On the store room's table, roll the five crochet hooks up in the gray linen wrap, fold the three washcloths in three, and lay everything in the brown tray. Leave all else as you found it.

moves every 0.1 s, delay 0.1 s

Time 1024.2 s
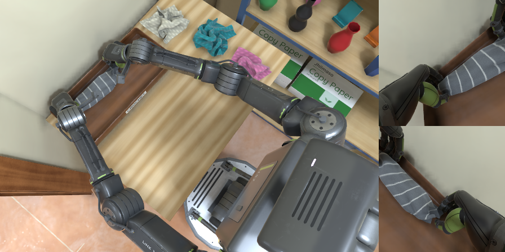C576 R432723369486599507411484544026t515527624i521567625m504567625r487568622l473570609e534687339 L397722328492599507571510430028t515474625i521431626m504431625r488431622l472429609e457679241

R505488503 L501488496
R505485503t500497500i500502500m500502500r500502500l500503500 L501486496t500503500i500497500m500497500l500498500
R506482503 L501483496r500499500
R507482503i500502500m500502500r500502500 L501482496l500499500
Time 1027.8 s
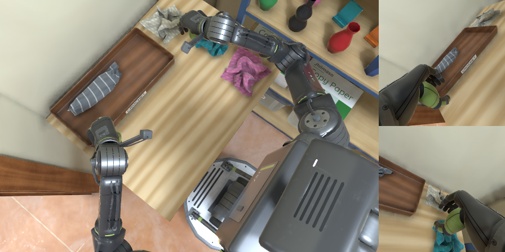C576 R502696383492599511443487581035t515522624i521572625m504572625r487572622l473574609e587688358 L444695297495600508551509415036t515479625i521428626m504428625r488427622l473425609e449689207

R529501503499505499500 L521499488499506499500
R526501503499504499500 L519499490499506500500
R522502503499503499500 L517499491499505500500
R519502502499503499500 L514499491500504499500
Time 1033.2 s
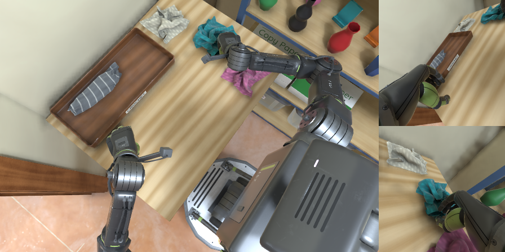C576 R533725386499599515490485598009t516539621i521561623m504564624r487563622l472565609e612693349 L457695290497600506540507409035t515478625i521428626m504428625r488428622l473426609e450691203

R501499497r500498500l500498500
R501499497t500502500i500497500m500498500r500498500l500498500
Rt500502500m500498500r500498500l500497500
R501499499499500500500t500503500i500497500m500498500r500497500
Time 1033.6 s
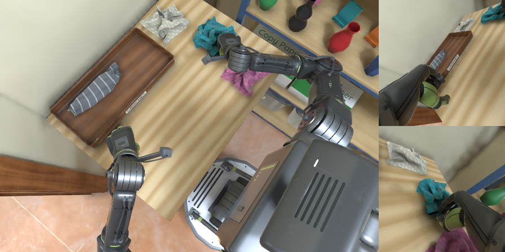C576 R533725385499599515490485598003t516542621i521558624m504562624r487560622l472562609e613693349 L457695290497600506540507409035t515478625i521428626m504428625r488428622l473426609e450691203

R501499499498500500500m500497500r500497500l500498500
R500500499498500500500t500503499i500497499l500498500
R500500499498500500500t500503499i500496499m500497499r500498500l500497500
Rt500504499r500498500
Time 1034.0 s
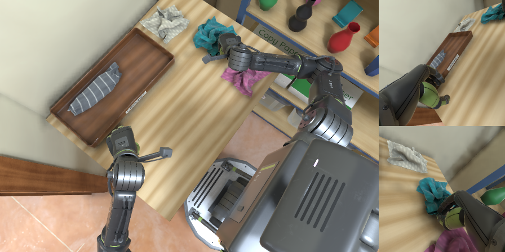C576 R533725385499599513490487599000t516543621i521557624m504559624r487557622l472560609e613693349 L457695290497600506540507409035t515478625i521428626m504428625r488428622l473426609e450691203

hold
Rm500499500
Rt500504499i499496499r500499500l500499500
R500499499r500499500
Ri499495499m500499501l500499500
Rt500505498m500498500r500499500l500499500
Ri500494498r500498500l500499500
R500498499t501506498l500498500
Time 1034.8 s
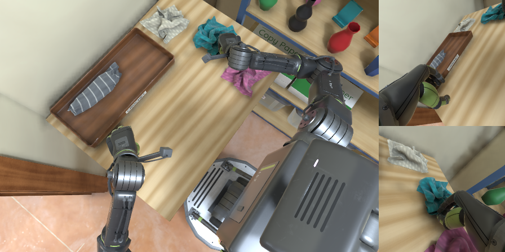C576 R533725385499599512490488599000t516544622i520557625m504555624r487554622l472556609e612693349 L457695290497600506540507409035t515478625i521428626m504428625r488428622l473426609e450691203

R499494498500499500500m500499500 L500499498
R499490497500498500500 L499499498
R498486496501498500500 L499499497
R497484495501497500500 L499499496500501500500
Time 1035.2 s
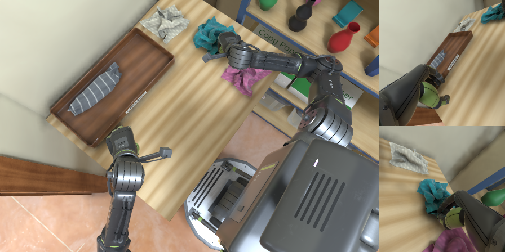C576 R533722385498599512488488599000t516544622i521556625m504554624r487553622l472554609e612692349 L457695289497600506540507409035t515478625i521428626m504428625r488428622l473426609e450691202

R494485492500495500500 L498499496
R491486489500494500500 L498499496
R488490486500492500500 L498499496500501500500
R486493483499491500500 L498499495
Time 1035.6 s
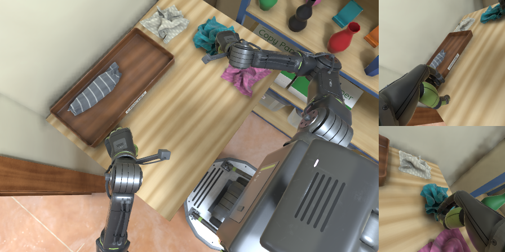C576 R529717381497599512479487597000t516544622i521556625m504554624r487553622l472554609e610691351 L456695288497600506539507408035t515478625i521428626m504428625r488428622l473426609e450691201

R484495482499491500500 L498499495
R483495481500491500500 L498499495500501500500
R482497480500491500500e487504502 L497499495
R482497480500491500500 L497499495500501500500
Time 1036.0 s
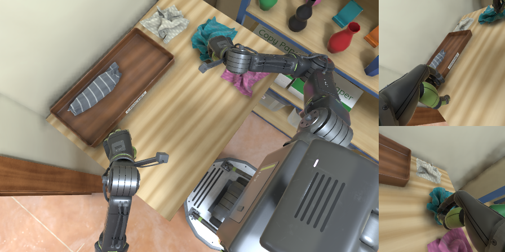C576 R523716374496599511468488594000t516544621i521556625m504554624r487553622l472554609e607693351 L455695287497600506537507407035t515478625i521428626m504428625r488428622l473426609e450691199

R482497479499490500500r500499500 L497499495
R481497479499490500500 L498500495500501500500
R481499478499491500500 L498500495
R481499479500491500500i500494498 L497499495501501500500
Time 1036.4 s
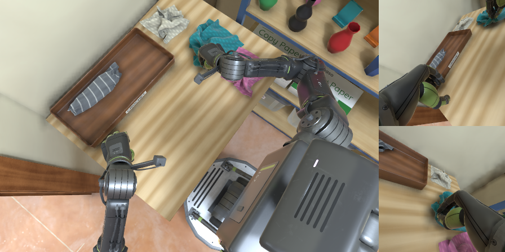C576 R513715364495599509454490588000t516544621i521556625m504554624r487552622l472554609e598696351 L454695285497600506536507407035t515478625i521428626m504428625r488428622l473426609e450691197

R481499479500491500500 L497499495
R480498479500491500500 L498499494500501500500
R480499480499492500500i499494498m500499500 L498499495
R481499481499492500500 L498499495500501500500
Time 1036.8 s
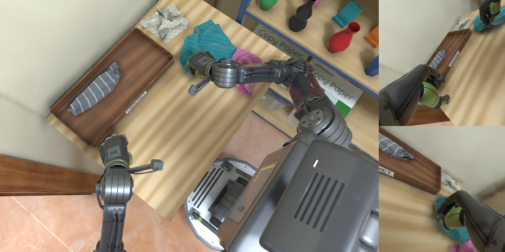C576 R506715357494599509444490582000t516544621i521556625m504554624r487552622l472554609e592699350 L452695283497600507535507407035t515478625i521428626m504428625r488428622l473426609e450691195

R482499481500492500500 L498499495500501500500
R482499482500492500500t501506498 L498498496500501500500
R483499483500493500500l500499500 L498499496500501500500
R484499483500494500500 L498499496500501500500
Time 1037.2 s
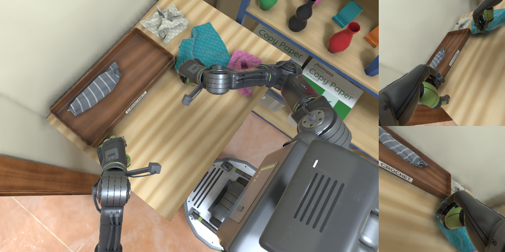C576 R497715348494600507434491574000t515545622i521556625m504553624r487552622l472554609e582702349 L451695281498600506534507406035t515478625i521428626m504428625r488428622l473426609e450690192

R485499485499495500500i500493498 L498499496500501500500
R486499486499495500500 L498499496
R487498487500495501500 L499499497
R489499488500496501500t501506498m500499500r500499500e489498500 L500499497500501500500
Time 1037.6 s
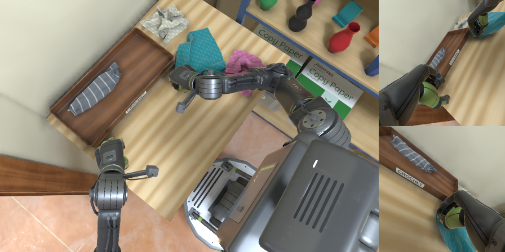C576 R490715342493600506428491569000t515545622i521556625m504553624r487552622l472553609e576703347 L450695280498600506533507406035t515478625i521428626m504428625r488428622l473426609e450690191

R490499490500496500500e489498500 L500499497
R492499493500497500500 L499499498
R496499495t501507498i499493498l500499500 L500499499
hold
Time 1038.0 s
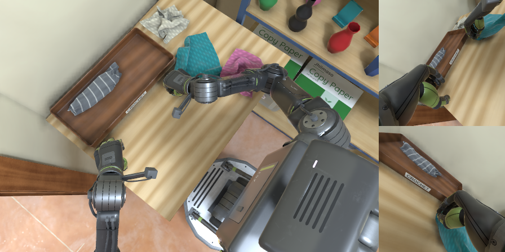C576 R487715339493600506425491566000t515545622i521556625m504553624r487551622l472553609e572703347 L450695279498600506532507405035t515478625i521428626m504428625r488428622l473426609e450690190

hold
Rt501507497i499492497m500498499r500499500l500499500
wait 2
R501499500
R502499501t502508497 L500499500
hold
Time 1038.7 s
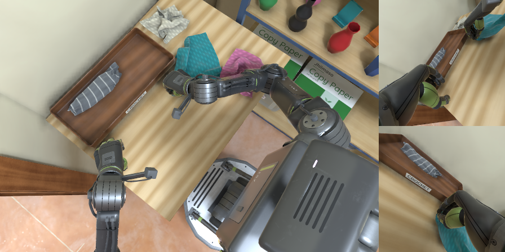C576 R487715339493600506425491566000t515545622i521555625m504552624r487550622l472552609e572703347 L450695279498600506532507405035t515478625i521428626m504428625r488428622l473426609e450690190

R501499500 L501499500
hold
hold
R500499499 L500499500
R498499499 L498499500 B498499500
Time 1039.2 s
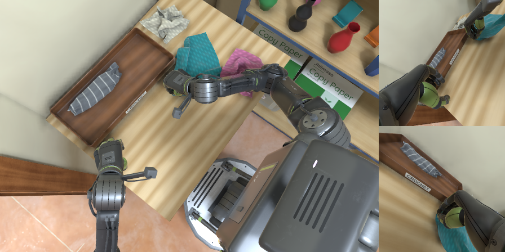C576 R487715339493600506425491566000t515545622i521555625m504552624r487550622l472552609e572703347 L449695280498600506532507405035t515478625i521428626m504428625r488428622l473426609e450690190

R495499500 L496499500 B496498500
R494499501 L494499500 B494496500
R493499501 L492498500 B492495500
R491499501 L490499501 B490494500
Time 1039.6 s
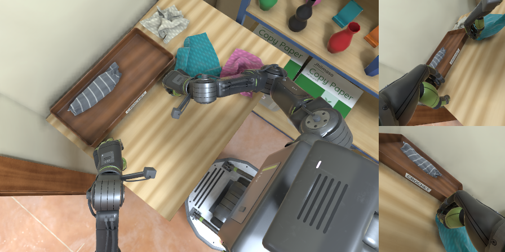C576 R487715339493600506425491566000t515545622i521555625m504552624r487550622l472552609e572703346 L449695280498600506532507405035t515478625i521428626m504428625r488428622l473426609e451690190

R488499501 L489499501 B488494500
R486499501500500500500 L487499501 B487493500
R486498501 L486498501 B487493500
R486499501 L485498502 B487492500
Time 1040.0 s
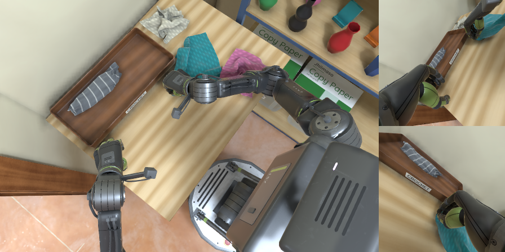C576 R487715339494600506425491566000t515545622i521555625m504552624r487550622l472552609e573703345 L449695279498600506532507405035t515478625i521428626m504428625r488428622l473426609e456689189

R486499502 L486499502 B487492500
R486499502 L487499502 B487492500
R487499502 L488499501 B487493500
R488499501 L488499501 B488494500
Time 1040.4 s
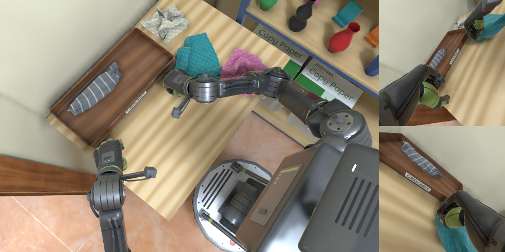C576 R487715339494600506425491566000t515545622i521555625m504552624r487550622l472552609e575702342 L449695280498600506532507405035t515478625i521428626m504428625r488428622l473426609e464688189

R490499500 L489499500 B490495500
R491498500 L491499500 B492495500
R493499501 L493499501 B494496500
R496499501 L497499501 B495497500
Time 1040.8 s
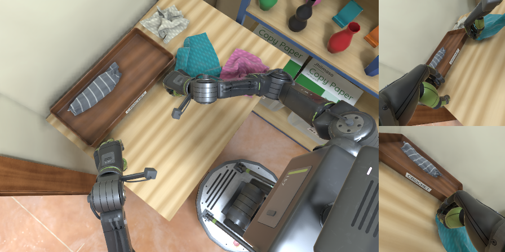C576 R487715339493600506425491566000t515545622i521555625m504552624r487550622l472552609e575701341 L449695280498600506532507405035t515478625i521428626m504428625r488428622l473426609e467687189

L499499500
hold
hold
hold
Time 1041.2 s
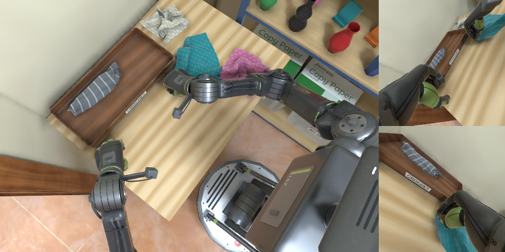C576 R487715339493600506425491566000t515545622i521555625m504552624r487550622l472552609e576701341 L450695280498600506532507405035t515478625i521428626m504428625r488428622l473426609e468687189

hold
hold
R499499496500499500500 L501498499
R496499493500498500500 L499498498
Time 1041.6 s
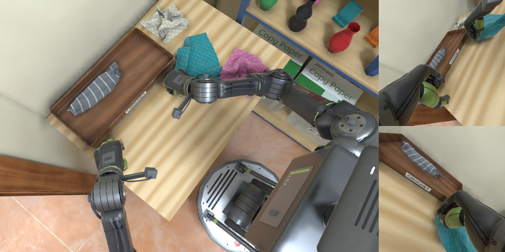C576 R487715339493600506425491566000t515545622i521555625m504552624r487550622l472552609e576701341 L450695280498600507532507405035t515478625i521428626m504428625r488428622l473426609e468687189

R493499490500498500500 L498498497
R492500488500498500500 L497499497
R492500487500497500500 L497499497
R492499486500496501500 L497498497
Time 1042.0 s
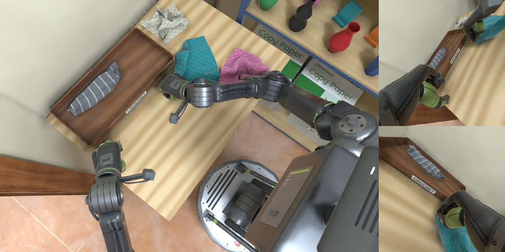C576 R484716334494600505423492563000t515545622i521555625m504552624r487550622l472552609e573701339 L448695278498600506532507405035t515478625i521428626m504428625r488428622l473426609e468686188

R491499484500496501500 L497497497
R490500483500496500500 L497497497
R489501482500496500500 L496498496
R489501481500496500500 L495498496
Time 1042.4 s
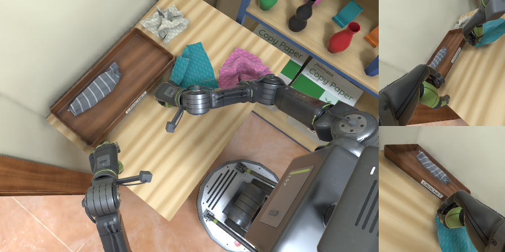C576 R479716327493600505419491559000t515545622i521555625m504552624r487550622l472552609e569701336 L446695277498600506532507405035t515478625i521428626m504428625r488428622l473426609e468686187

R489501480500495500500 L495498496
R489501478500494500500 L496497496500499500500
R490501478500494501500 L496497496
R492501477500494501500 L495497496
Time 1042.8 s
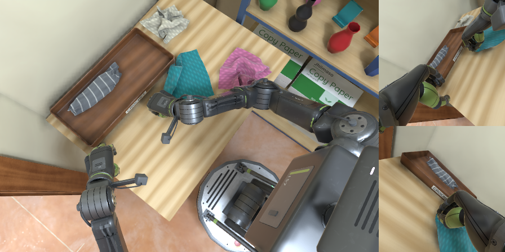C576 R473717317492600505415491551000t515545622i521555625m504552624r487550622l472552609e563702331 L443694275498600506533507406035t515478625i521428626m504428625r488428622l473426609e468685186

R496502475500495500500 L495497497
R500502474500495500500e494501493 L494498497500499500500
R503502473500495500500 L494498497
R505502474500495500500 L495498497500499501500
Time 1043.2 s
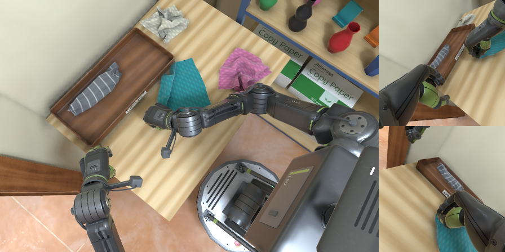C576 R472718306492600504411491544000t515545622i521555625m504552624r487550622l472552609e560702328 L440694274498600507534507406035t515478625i521428626m504428625r488428622l473426609e468684185

R507502474499495500500 L495497497500499501500
R508502475499496500500 L494498497500499500500
R508503475500496500500 L493498498500498500500
R507503475500495500500 L494498499500498500500
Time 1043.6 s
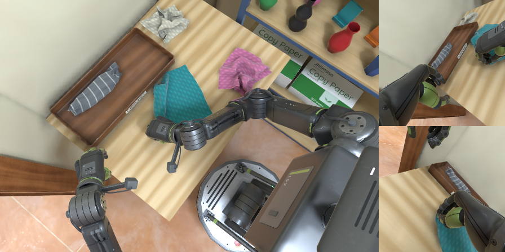C576 R475719296492600503408491539000t515545622i521555625m504552624r487550622l472552609e560704325 L438693273498600507535507407035t515478625i521428626m504428625r488428622l473426609e467684184

R507503475500495500500 L494497500500498500500
R508503477500496500500 L494497501500498500500
R508502478500497500500 L495498502500498500500
R509502478500496500500 L495498502500497501500
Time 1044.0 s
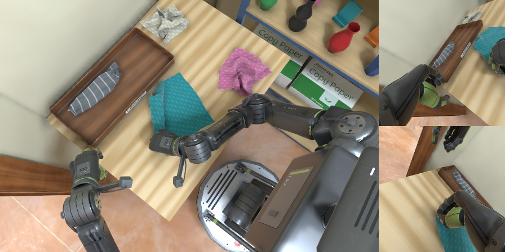C576 R477721286492600503406491533000t515545622i521555625m504552624r487550622l472552609e559707321 L434693273498600507538507408035t515478625i521428626m504428625r488428622l473426609e467683185

R509503480500497500500 L496499503500497501500
R509503481500497500500e500503495 L497499503500497500500
R508502483499497500500e499502496 L498499503500497500500
R508502485499497500500 L499498503500496500500
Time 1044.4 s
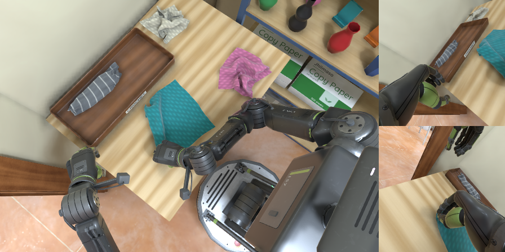C576 R481723277492600503405491529000t515546622i521555625m504552624r487550622l473552609e559708318 L432693274497600506542507409035t515478625i521428626m504428625r488428622l473426609e467683187

R508503486500498500500 L499499502500496500500
R508502487500498500500 L499499502500497501500
R507501488500498500500 L499499501500497501500
R506501491 L500498501500498500500
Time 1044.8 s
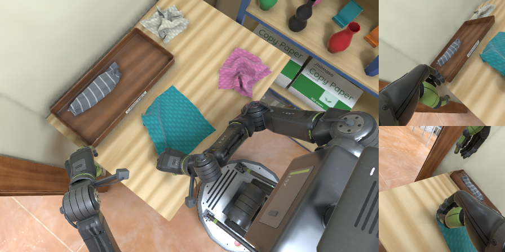C576 R483724271492600502404491526000t515546622i521555625m504552624r487550622l472552609e559710316 L431693275497600506546507412035t515478625i521428626m504428625r488428622l473426609e467683188

R504501495 L501498501
hold
hold
hold
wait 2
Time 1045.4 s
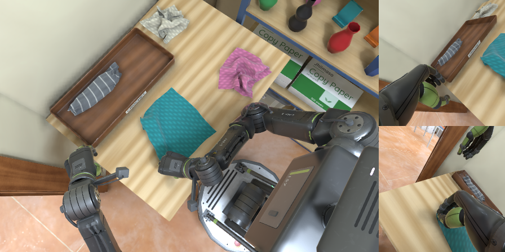C576 R484725269492600502404491525000t515546622i521555625m504552624r487550622l472552609e559711314 L431693275497600506547507412035t515478625i521428626m504428625r488428622l473426609e466683188

L502498500
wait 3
R502502497
R502506494
Rt501503499i500495498m500501500r500502500l500502500
Rt501494501i500501499m500505501r500507500l499506500
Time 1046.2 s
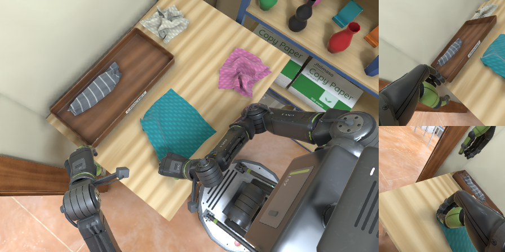C576 R484726268492600502404491525000t515546622i521555625m504552624r487550622l472552609e560711314 L431693275497600506547507412035t515478625i521428626m504428625r488428622l473426609e466683188

R502499499t500489502i500504500m500507501r500508500l500508500
R502498498t501486502i500507500m500508501r500509500
Rt500489502i500507501m500506501r500507500l501507500
Rt500495501r500505500l500506500
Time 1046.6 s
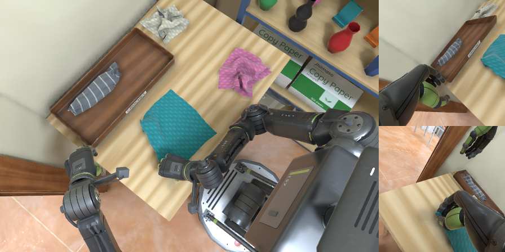C576 R485726267492600502404491525010t515534624i521560625m504560625r487559622l473560609e559711313 L431693275497600506547507412035t515478625i521428626m504428625r488428622l473426609e466683188

Ri500501500
R501498501t500499500i500501500m500502500r500502500l500503500 Lm500501500
R501495501 L504499501500499500500
R502492500t500497500i500503500m500503500r500503500l500503500 L507500501t500499500i500501500l500501500
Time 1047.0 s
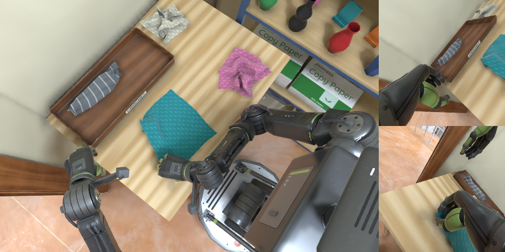C576 R485726267492600502404491525016t515531624i521563625m504562625r487563622l473565609e559711313 L431693275497600506547507412035t515478625i521428626m504428625r488428622l473426609e466683188

R502490500 L510501501
R501488500t500496500i500504500m500504500r500504500l500504500 L512502501499499500500i500501500r500501500
R501484500 L513502501
R501480502t500497500i500503500m500503500r500503500l500503500 L514502502t500499500i500501500m500501500l500501500
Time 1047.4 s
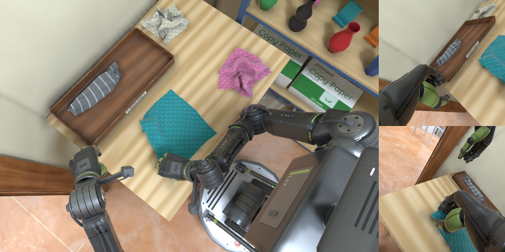C576 R485722267492600502404491525022t515528624i521566625m504565625r487566622l473568609e558710313 L434693275497600506549507413033t515477625i521429626m504429625r488428622l473427609e467684188

R502480510500502500500 L514503502500499500500
R504482520500504500500 L515503502499498500500t500498500i500501500r500501500
R505484527500505500500r500501500e501492516 L517503503t499499500
R506486531500506500500e502488523 L517503504500499500500
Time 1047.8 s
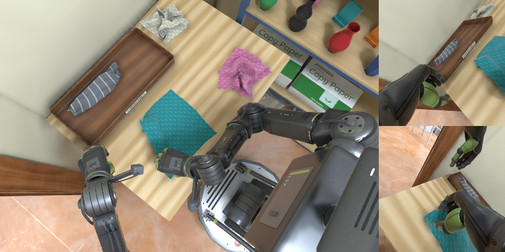C576 R485714273492600502405491529028t515525624i521569625m504568625r487569622l473571609e556707316 L441695276497600505551506414031t516476625i521430626m504430625r488430622l472428609e468686188

R506489533500507499500e503483530 L517504504500499500500
R507490533500507499500t500499500i500501500m500501500l500501500e504478534 L518504503500499500500
R508491533500507499500e506476535 L518503503500499500500
R509492532500507500500e510482529 L517504504500499500500
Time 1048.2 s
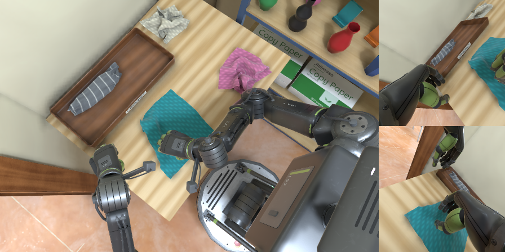C576 R487710285493600503407492537028t515525624i521569625m504569625r487570622l473571609e557701326 L447697277497600505552506415031t515476625i521431626m504430625r488430622l472428609e469688188

R510493532499507500500e513491521 L517504505500499500500
R512493531499507499500e515496517 L517504505500499500500
R513494530500507499500 L516503504499499500500
R512494529500506500500 L515503504499499500500
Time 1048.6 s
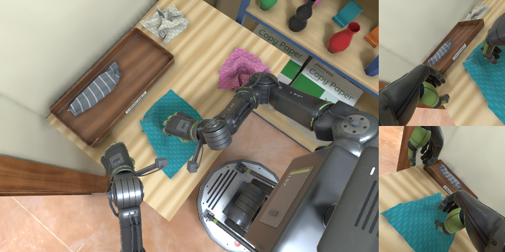C576 R492707301494600503412493548030t515524624i521570625m504569625r487570622l473572609e564696338 L454700279497600505553506416031t515476625i521431626m504430625r488430622l472428609e470690190

R512496527500506499500 L514503505500499500500
R512497524500506499500 L513503505
R512497521500505500500 L512503504500499500500
R511497519500504500500 L511503503
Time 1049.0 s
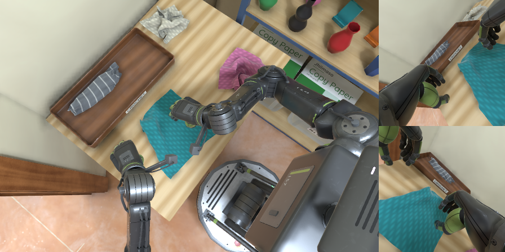C576 R496706311495600503416494554030t515524624i521570625m504569625r487570622l473572609e569695342 L459701281497600504554505416031t515476625i521431626m504430625r488430622l472428609e471692191

R510498517500504499500 L509502503
R508499513500503499500 L507501503
R505499507 L504500501500499500500
L502499500
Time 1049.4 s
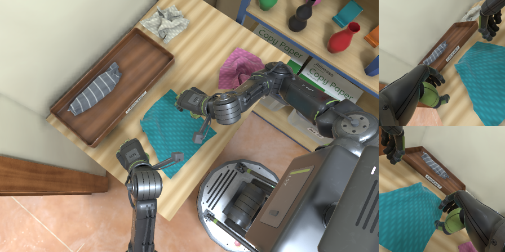C576 R500705318496600503419495559030t515524624i521570625m504569625r487570622l473572609e574695345 L463702282497600504555505416031t515476625i521431626m504430625r488430622l472428609e471693193

hold
hold
B499500500
L501499500 B490501500
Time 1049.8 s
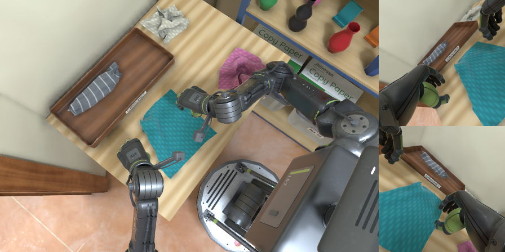C576 R500705318496600503419495559030t515524624i521570625m504569625r487570622l473572609e575695345 L463703282497600504556505417031t515476625i521431626m504430625r488430622l472428609e471693193

B475503500
B461505500
B455505500
B459505500
